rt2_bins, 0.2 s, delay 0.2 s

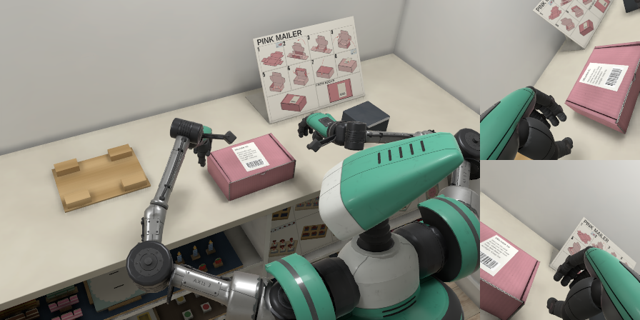R 575 -118 964, 41 1 -91, 91 2 41, 26, tips 15 26 125, 21 68 125, 4 68 126, -13 68 122, -27 70 109. L 628 184 965, 7 -4 -100, -83 55 -9, 26, tips 15 -27 124, 21 -67 125, 4 -68 125, -13 -68 122, -27 -70 109. Base. Camera -356 577 1890, 67 -34 -66, -44 -90 2

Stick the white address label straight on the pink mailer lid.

1 128 128 128 128 128 128 185 128 128 128 128 128 128 128 128 128 128 128 128 128 128 128 128 128 128 128 128 128 188 128 128 128 128 128 128 128 128 128 128 128 128 128 128 128 128 128 128
